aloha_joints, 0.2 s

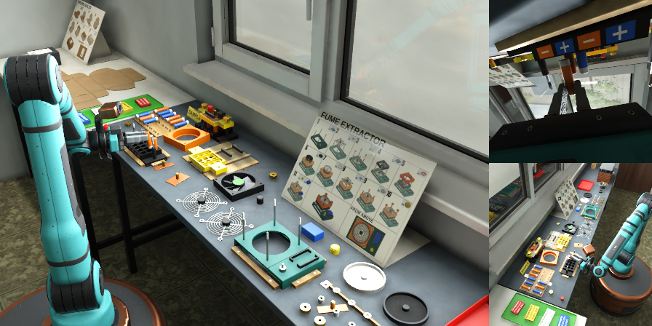R joints -82 2 136 -93 84 137, 352 457 88, 100 -3 -5, 3 100 0, 17. Base. Camera 180 -1197 894, 27 83 -49, 95 -32 -2
[-1.425, 0.027, 2.367, -1.618, 1.457, 2.392, 0.15, 0.000, 0.000, 0.000]

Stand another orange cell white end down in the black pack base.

[-1.425, 0.033, 2.370, -1.624, 1.463, 2.404, 0.00, 0.000, 0.000, 0.000]
